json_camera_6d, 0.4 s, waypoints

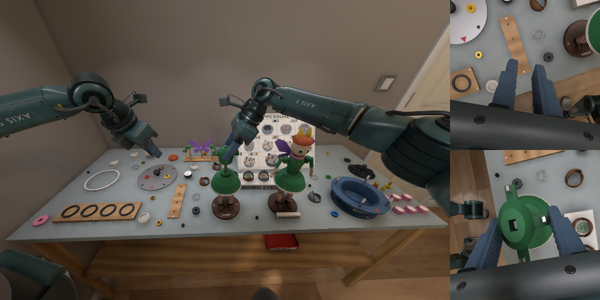R 4 5 485, -50 74 45, -4 -54 84, 52. L -215 7 457, 20 56 80, 88 26 -40, 18. Base. Camera 1286, 0 -84 -54
{"right": {"position": [0.004, 0.005, 0.485], "rotation": [-0.866, -0.399, -0.302, -0.042, -0.544, 0.838], "gripper": 0.052}, "left": {"position": [-0.215, 0.007, 0.457], "rotation": [0.431, -0.784, 0.446, 0.880, 0.258, -0.398], "gripper": 0.018}, "base": [0.000, 0.000, 0.000]}

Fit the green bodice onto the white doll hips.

{"right": {"position": [0.004, 0.038, 0.507], "rotation": [-0.867, -0.399, -0.298, -0.037, -0.545, 0.838], "gripper": 0.042}, "left": {"position": [-0.215, 0.007, 0.458], "rotation": [0.431, -0.784, 0.446, 0.880, 0.258, -0.398], "gripper": 0.018}, "base": [0.000, 0.000, 0.000]}
